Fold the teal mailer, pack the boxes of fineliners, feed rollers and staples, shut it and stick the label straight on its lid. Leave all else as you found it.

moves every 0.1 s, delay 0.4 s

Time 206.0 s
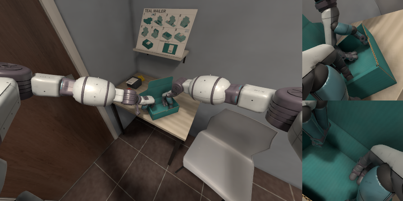C544 R536650393510597479453523585046t521524653i530591655m506591654e613553300 L499645380501597525415514449022t521471653i522413655m509446593e376546326 E518544

Ri502499500 L489468495500500496500e477486482
L475474489498498495500e468489472
Ri501500501 L468484485495496493500e464494466
R502518500m498514500 L470493488490492492500
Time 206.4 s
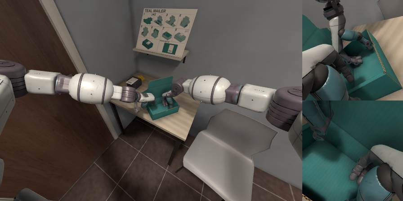C544 R536650393510597479453523585046t521524653i530591655m506591655e612553300 L499636380503596526416517449023t521472653i522412655m509446593e374543325 E518544

Ri500500501 L477500493487490491500
Ri500501501m498513501 L481503497485489492500
Rm498512501 L481504497485490492500
L480503497485490491500
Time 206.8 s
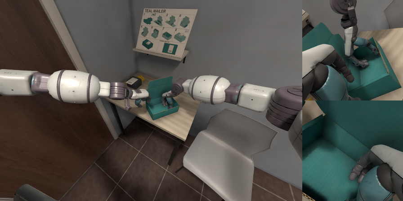C544 R536650393511597479453523585048t521524653i531590654m505595654e612552301 L490625374510597524419522445023t521472653i522412655m509446593e362538315 E518544

Ri500502501m499511501 L479503497486489491500
L480503498486488491500
Rm499510501 L482503500487488491500
L485503506489488491500
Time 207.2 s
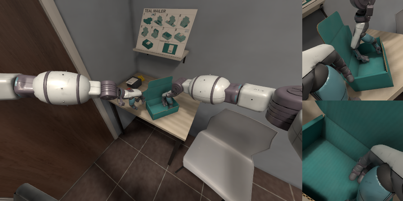C544 R536650393510597479453524585048t521524653i530590654m505595654e612552301 L482625370519598506431518430023t521472653i522412655m509446593e354538306 E518544

Ri500503502m499509502 L487502511491486491500
L489502515492485490500
Ri500504501m500508502 L490502518493485490500
L492501519494485490500
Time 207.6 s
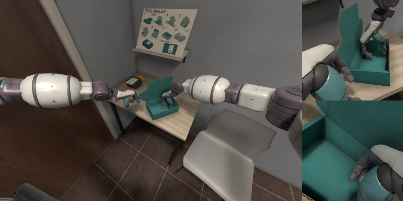C544 R536650393510597479453524585048t521524653i530590654m505595654e612552301 L474625368532595493446512417023t521472653i522412655m509446593e349538298 E518544

Ri499506501 L492501518494484490500
Rm500508502 L492502518494484490500
Ri499507501 L492501520496484490500
Rm500507502 L494501523498485490500
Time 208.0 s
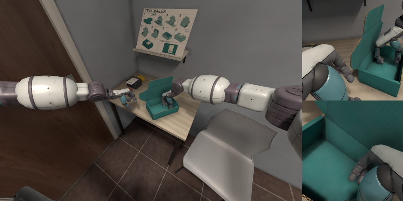C544 R536650393511597479453524585047t521524653i530589655m505594655e612552301 L471624373546588491466509406023t521472653i522412655m509446593e346540294 E518544

Ri499508501 L496501527500484490500
L499501531502484489500
Ri499509500m501506501 L501501533504484489500
L502501534505484489500e508516510
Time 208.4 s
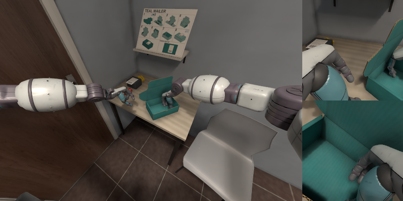C544 R536650393511597479453524585047t521524653i530589655m505594655e612552301 L468623379560580498489505401023t521472653i522412655m509446593e345542292 E518544

Ri498510500 L509503533505485490500
Ri498510501m501506502 L525507529504489493500
Rm501505502 L535513519502492496500
Ri499510502 L533512504501496498500
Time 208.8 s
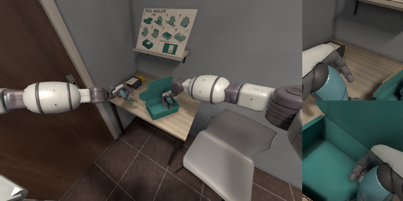C544 R536650393511597479453524585047t521524653i530590654m506593654e612552301 L468622393571569517514509401023t521472653i522412655m509446593e347549294 E518544

L523510490
L516507481e502504502
Ri499511502 L514505479e502502502
Rm500505502 L518504482
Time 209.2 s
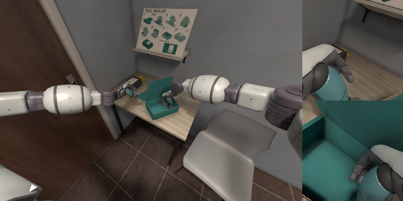C544 R536650393511597478453524585047t521524653i529591654m506593654e612552301 L477623400573563527526511404023t521472653i522412655m509446593e353555301 E518544

Ri500511502m499505502 L522503487t501502501
L527501494t501504501
Ri500512502 L528499501
L528497507t503505501
